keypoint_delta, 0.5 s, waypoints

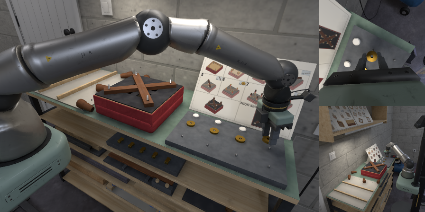R 372 386 465, 19 98 1, 4 0 -100, 32. Base. Camera 457, 1 51 86, 100 -2 0

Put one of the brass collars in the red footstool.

R327448569499500489499500508
